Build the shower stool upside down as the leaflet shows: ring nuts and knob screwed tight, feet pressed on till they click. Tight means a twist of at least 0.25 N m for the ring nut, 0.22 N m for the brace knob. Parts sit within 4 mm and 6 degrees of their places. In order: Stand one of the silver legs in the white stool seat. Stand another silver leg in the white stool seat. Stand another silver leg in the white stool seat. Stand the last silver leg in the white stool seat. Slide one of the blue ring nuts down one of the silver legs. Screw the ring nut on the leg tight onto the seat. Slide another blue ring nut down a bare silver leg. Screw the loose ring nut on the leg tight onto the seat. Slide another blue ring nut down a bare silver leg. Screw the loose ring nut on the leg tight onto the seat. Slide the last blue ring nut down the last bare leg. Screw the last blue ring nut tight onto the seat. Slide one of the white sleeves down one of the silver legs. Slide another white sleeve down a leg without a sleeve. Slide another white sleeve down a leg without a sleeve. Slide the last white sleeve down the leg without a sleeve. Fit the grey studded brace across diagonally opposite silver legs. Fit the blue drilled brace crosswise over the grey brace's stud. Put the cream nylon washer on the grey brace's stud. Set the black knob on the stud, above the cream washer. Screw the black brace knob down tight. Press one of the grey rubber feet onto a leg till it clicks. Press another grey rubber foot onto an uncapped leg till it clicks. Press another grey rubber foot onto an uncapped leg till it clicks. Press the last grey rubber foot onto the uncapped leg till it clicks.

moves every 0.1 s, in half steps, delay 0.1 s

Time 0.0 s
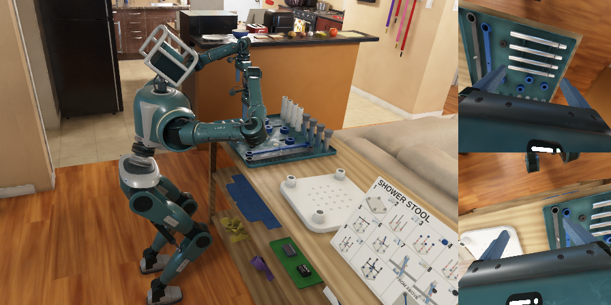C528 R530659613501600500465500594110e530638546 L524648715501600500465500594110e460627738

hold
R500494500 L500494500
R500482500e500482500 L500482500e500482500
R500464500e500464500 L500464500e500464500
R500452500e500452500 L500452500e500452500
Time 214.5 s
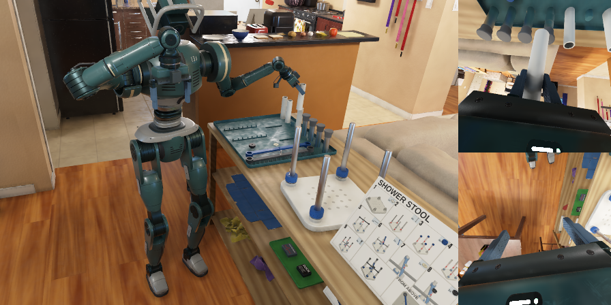C528 R457609530500600499581500559110e393588513 L607656711570571509489499599032e504654713

L497502380498514501500e518506491
L496502378498514501500e523504493
L494502379500512500500
L495500381500512500500
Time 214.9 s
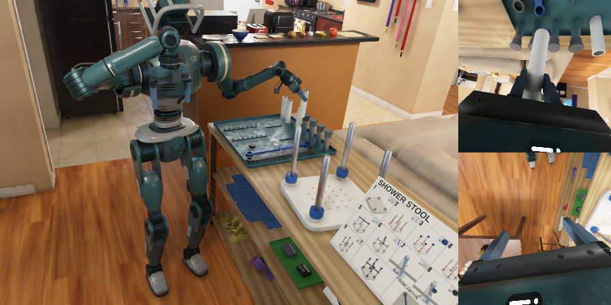C528 R457609530500600499581500559110e393588513 L607657689570571503497499600032e507655712

L494500379498514501500
L494500382498514501500
L494500382500512500500
L494500384500512500500
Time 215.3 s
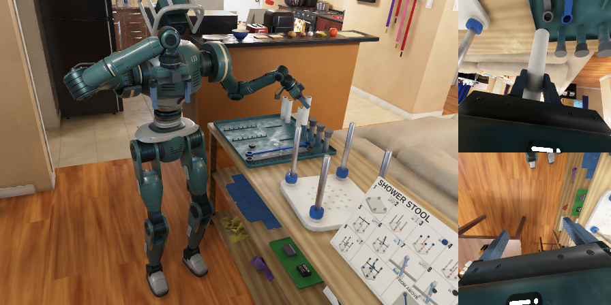C528 R457609530500600499581500559110e393588513 L606657664570571497505499600032e516656708

L494500379500514500500e566484475
L495498381500514500500e570480471
L494496382500512500500e575478462
L494492384498512501500e575478453
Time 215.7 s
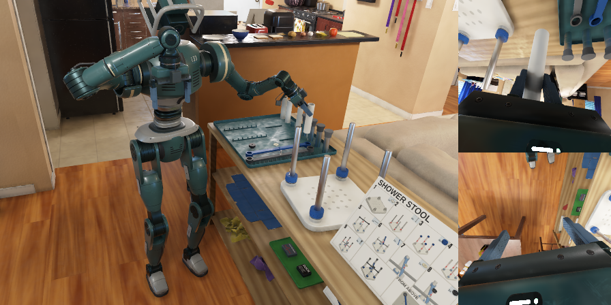C528 R457609530500600499581500559110e393588513 L605657639570571491514499599032e530653702

L496488383498514501500
L496480383498514501500
L496474383500514500500
L495470386500514500500
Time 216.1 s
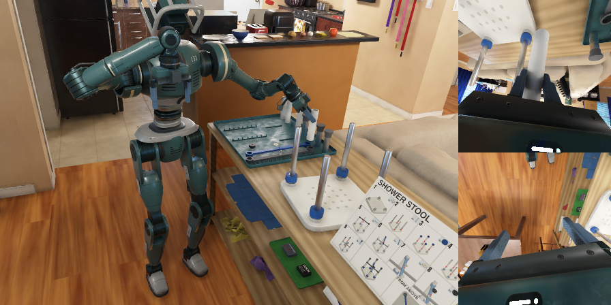C528 R457609530500600499581500559110e393588513 L604653615568571485523499597032e545648690

L495466386498514501500
L496462387498514501500
L494456384497514499500
L494456386499512498500
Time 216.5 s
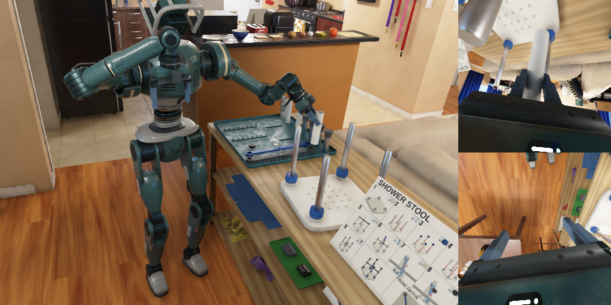C528 R457609530500600499581500559110e393588513 L603645588566571477533499594032e556646664

L495456388500512500500
L495456388498514501500
L495456388498514501500
L495456388497514499500
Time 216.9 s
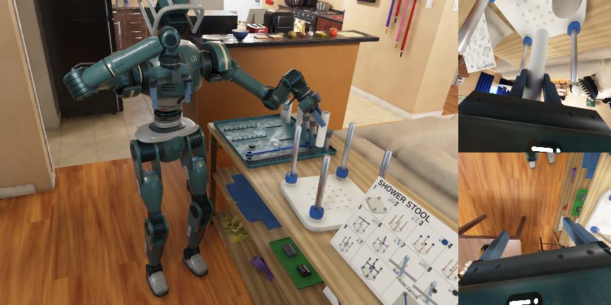C528 R457609530500600499581500559110e393588513 L602636565564572472541500591032e558641641

L496454387499514498500
L495456388499512498500
L494456386498512501500
L495458388498514501500
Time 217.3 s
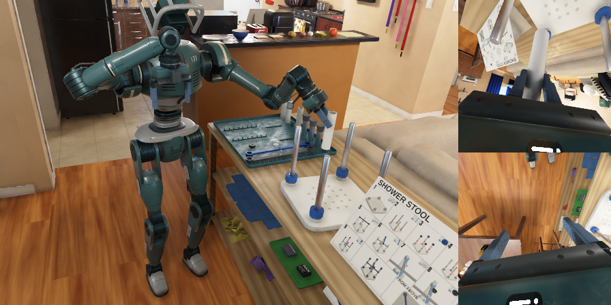C528 R457609530500600499581500559110e393588513 L601628545562571467548499588032e557634626

L496460396497512499500
L498474434499508498500
L498490474
hold
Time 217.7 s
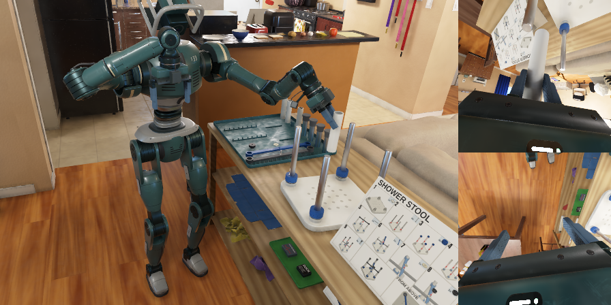C528 R457609529500600499581500559110e393588513 L600621528560571463554499584032e552623610

hold
hold
hold
L490500485498500501500
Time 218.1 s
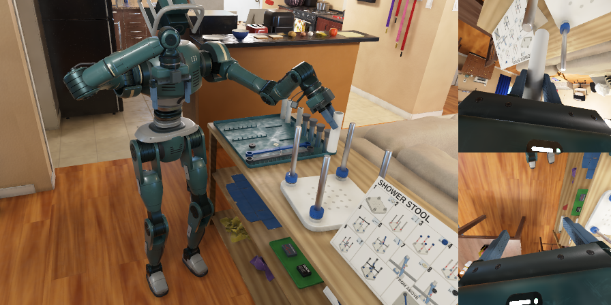C528 R457609530500600499581500559110e393588513 L600621528560571462554499584032e552623610

L481500472
L476500465498500501500
L477500469497500499500
L486506480
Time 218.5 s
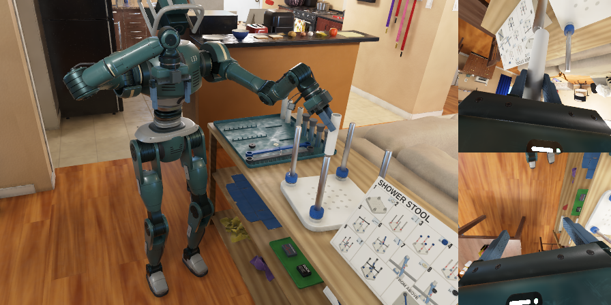C528 R457609529500600499581500559110e393588513 L596621522559571461554501584032e548621606

L494512492
L500520500
L501522502
L500514500
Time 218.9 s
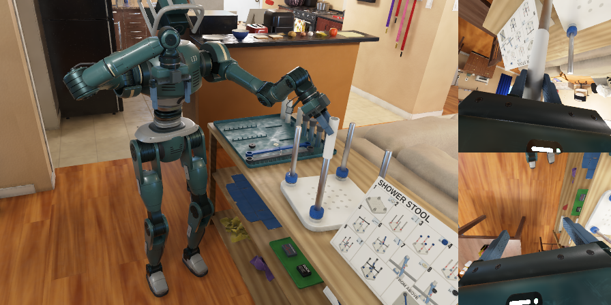C528 R457609530500600499581500559110e393588513 L595624521559570461554501584032e548623606

L500506500
L500500500
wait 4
L500498500
hold
hold
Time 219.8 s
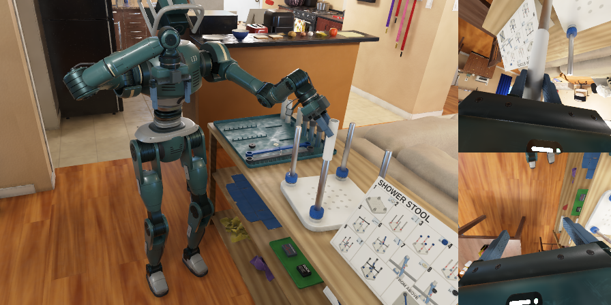C528 R457609530500600499581500559110e393588513 L595625521559570461554501584032e548624606

hold
L498540501
L498582501e502542521
L500606500
L499602498
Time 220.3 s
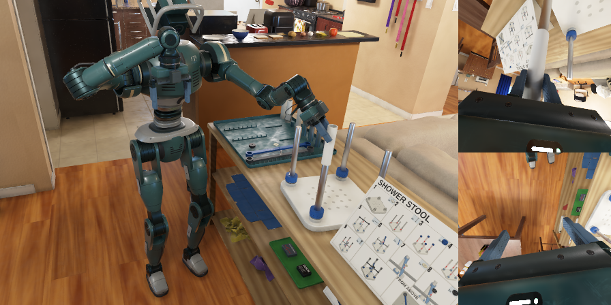C528 R457609530500600499581500559110e393588513 L595633521560570461554501584032e548628608

L498602501
L498602501
L497602499
L497600499
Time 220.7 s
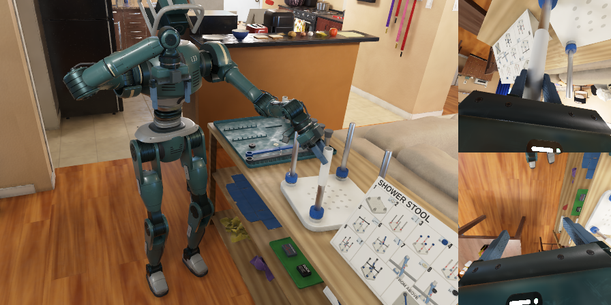C528 R457609530500600499581500559110e393588513 L595657521560570461554501584032e545640613

L497602499
L496598500
L497570499
L497544499500502500517
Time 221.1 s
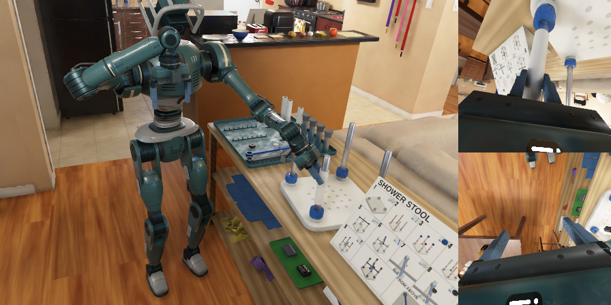C528 R457609530500600499581500559110e393588513 L595675521560570461553501585032e542646614

L496518500
hold
hold
hold
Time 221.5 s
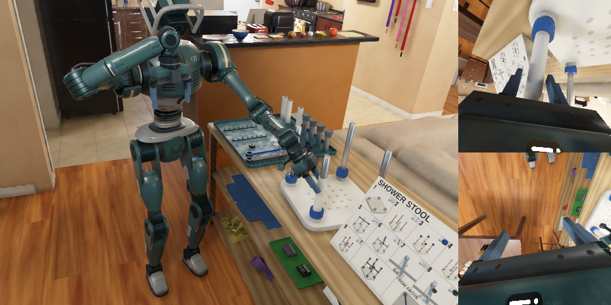C528 R457609530500600499581500559110e393588513 L594681521559570461554501584049e541647614

hold
L475466517
L451432532e519512537
L451406532
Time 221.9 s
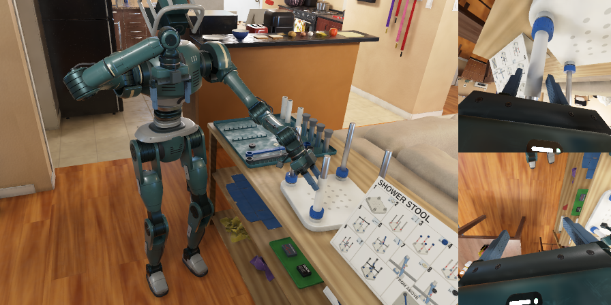C528 R457609529500600499581500559110e393588513 L591677523559570461554501584049e541648616

L469398523
L488388511
L499388512501498502500
L510398533501496502500
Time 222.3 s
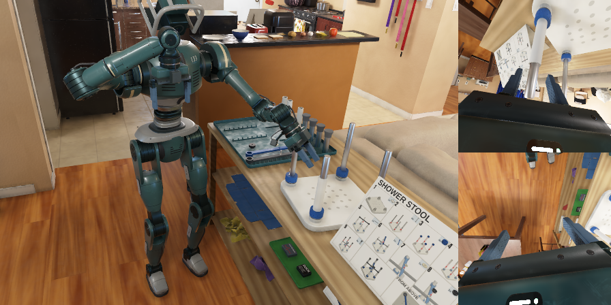C528 R457609530500600499581500559110e393588513 L586655527559570461554501584049e545646619

L520418562500492500500
L532448589500490500500
L535478603500490500500e535506572
L539496611501488502500
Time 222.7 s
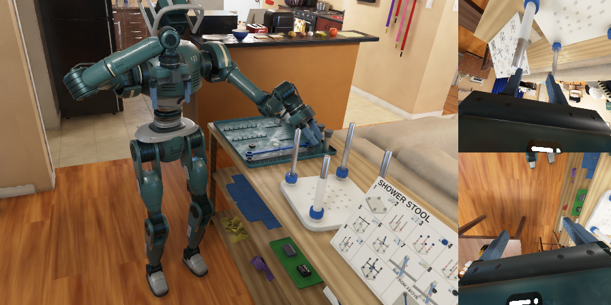C528 R457609530500600499581500559110e393588513 L590641541561570464550502587049e551642623

L538500613501486502500
L537502611500488500500
L538502613502488499500
L537502611503488501500
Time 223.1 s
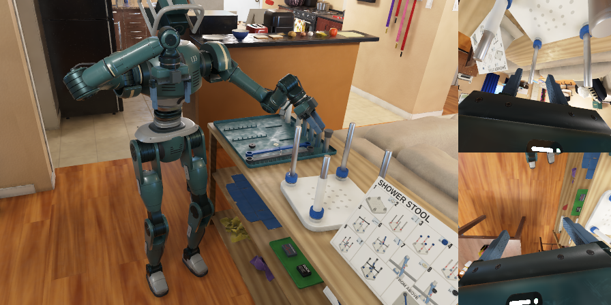C528 R457609530500600499581500559110e393588513 L598640564564570469542502591049e556645640

L537502611501486502500
L532504612500488500500
L529506613502488499500
L523510614503488501500
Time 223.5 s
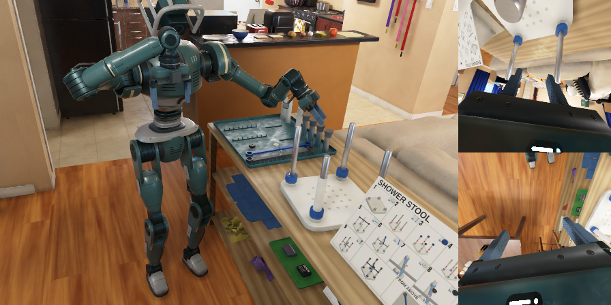C528 R457609530500600499581500559110e393588513 L605641587566571475534502594049e557645660

L518512614501486502500
L509514614500486500500
L502518614500486500500
L496522615500488500500
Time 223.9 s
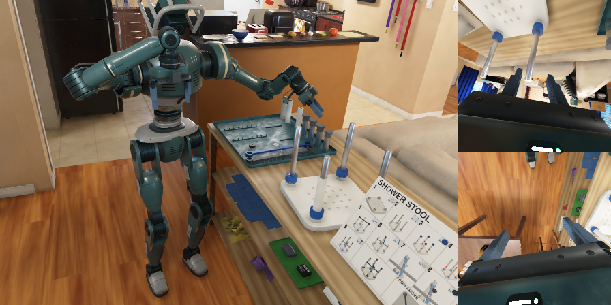C528 R457609530500600499581500559110e393588513 L608643611568571481526501597049e553644681

L492526612501488502500
L488528612503488501500
L486530613503486501500
L484530614500486500500
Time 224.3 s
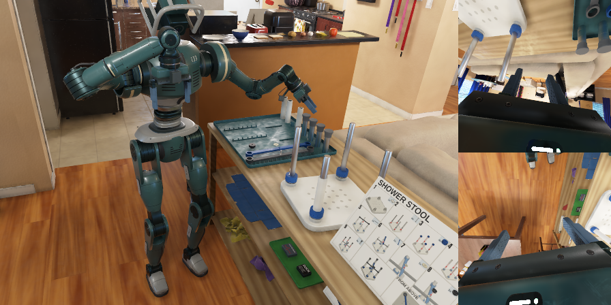C528 R457609530500600499581500559110e393588513 L605649637569571487517501599049e536651699

L484532614500486500500
L484532614501486502500
L483530612501486502500
L484530614500488500500e410514526
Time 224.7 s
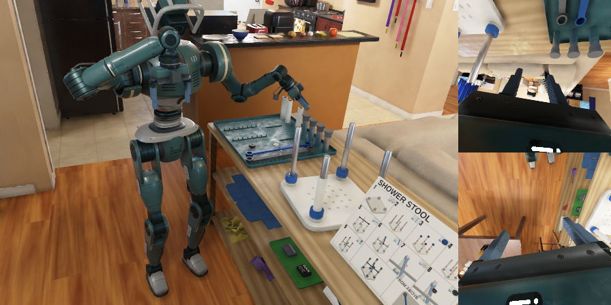C528 R457609530500600499581500559110e393588513 L602655661570571494507501600049e516658705

L485530611502488499500
L484530614502486499500
L483530612500486500500
L485530611500488500500
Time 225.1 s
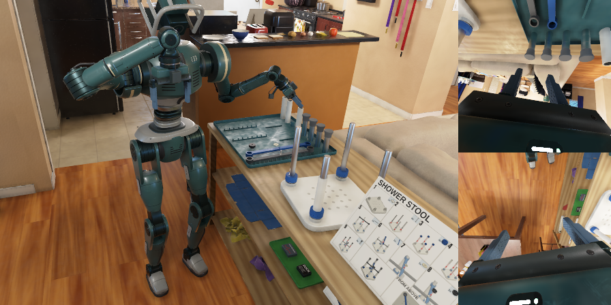C528 R457609530500600499581500559110e393588513 L599661682571571500500501600049e503659708

L483530612500488500500
L483528612500488500500
L483528612500488500500
L485528611503488501500
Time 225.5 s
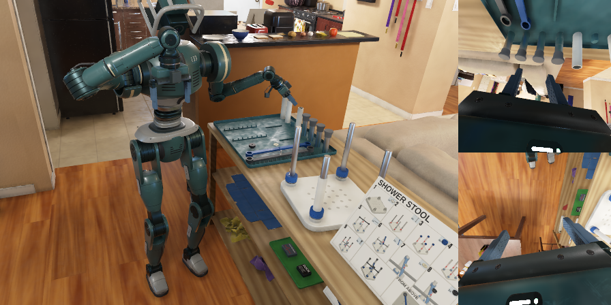C528 R457609530500600499581500559110e393588513 L595667708570571506491501600049e488659710

L485530611503486501500
L483528612500486500500
L481528613500488500500
L482528615500488500500
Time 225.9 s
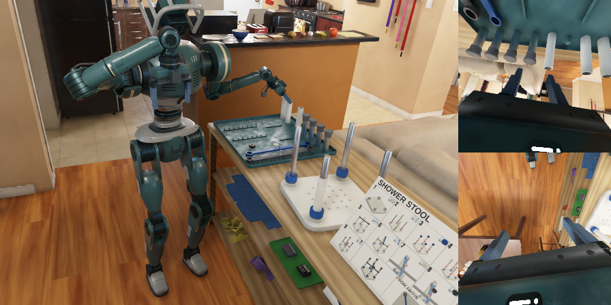C528 R457609530500600499581500559110e393588513 L592673728569571512483501598049e484658711

L485528611500488500500
L485528611502488499500
L483528612502488499500
L483528612500486500500
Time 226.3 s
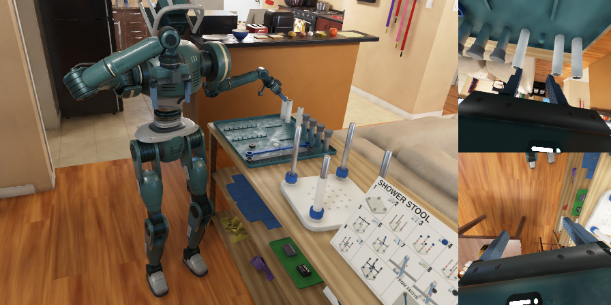C528 R457609530500600499581500559110e393588513 L588680755568571518474501596049e483654714

L483526612500486500500
L483526612502488499500
L484526605503488501500
L490518568
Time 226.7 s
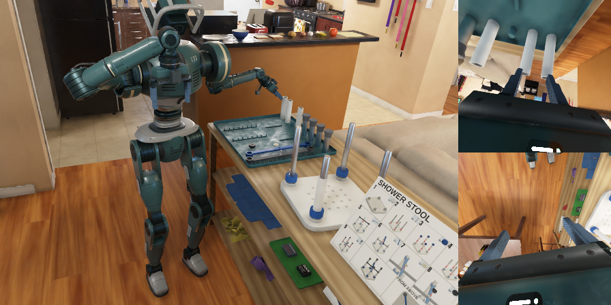C528 R457609530500600499581500559110e393588513 L584685777566571524465500594049e489650718

hold
hold
hold
L500500500
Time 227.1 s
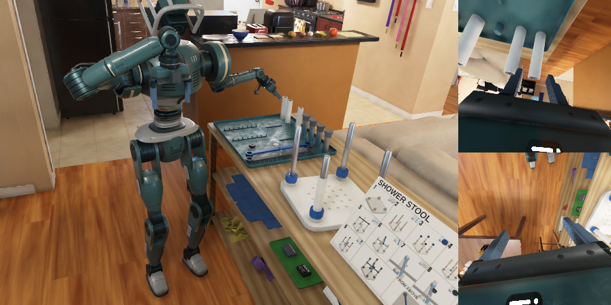C528 R457609529500600499581500559110e393588513 L584686780565571525464500593049e490649719

Le513518486
Le527534473
L502498499e538542465
Le543538465
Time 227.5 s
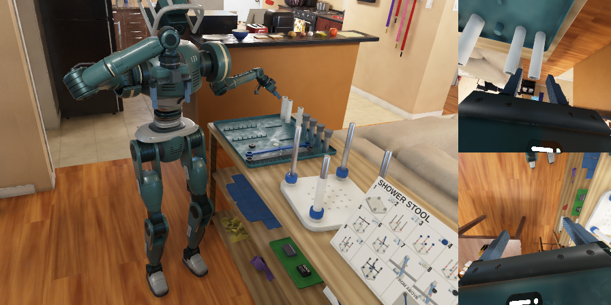C528 R457609530500600499581500559110e393588513 L583686781565571525464500593049e493652716

L503498501e544532464
Le547526465
Le544520468
hold
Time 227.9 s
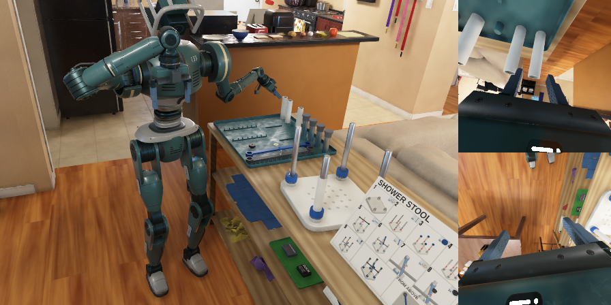C528 R457609530500600499581500559110e393588513 L584686781565571525464500593049e502659709

hold
hold
L522524511501500497500
L545550522
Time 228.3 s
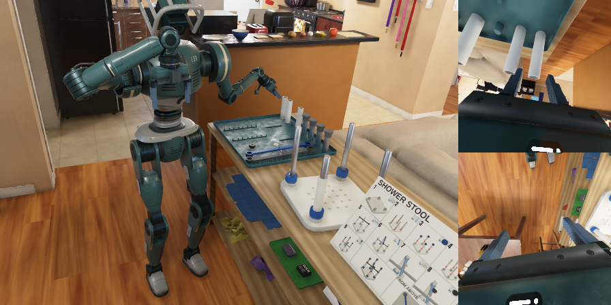C528 R457609530500600499581500559110e393588513 L585688781566571525464500593049e506660707

L556564525
L551558525500498500500
L536542518
L522524511
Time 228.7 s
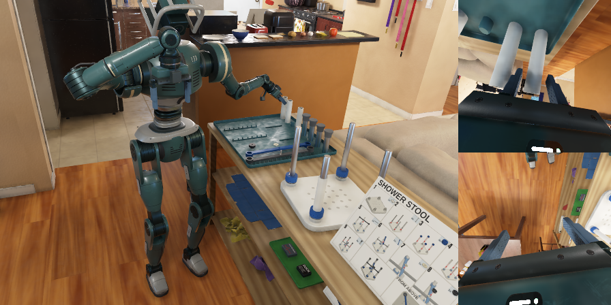C528 R457609530500600499581500559110e393588513 L595699786566571525464500593049e517653710

L510512506
hold
hold
L500498500502500499460
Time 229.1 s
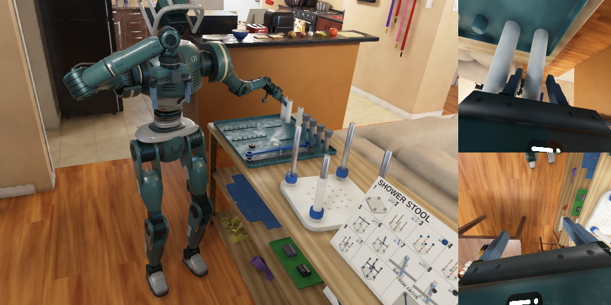C528 R457609530500600499581500559110e393588513 L597701787566571526464500593049e519651711

L500500500500500500460
L500500500500500500460
L500500500500500500462
hold
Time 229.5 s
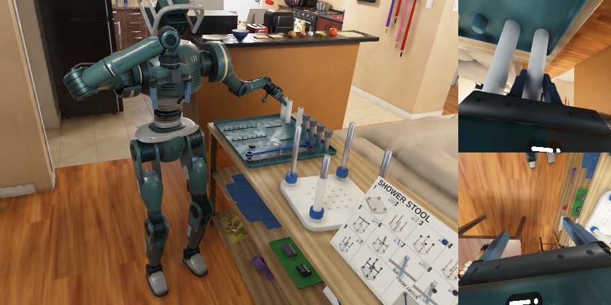C528 R457609530500600499581500559110e393588513 L597701787566571526464500593032e519651711

hold
L500492500
L500452500
L500410500
L501386497500504500500e489494510
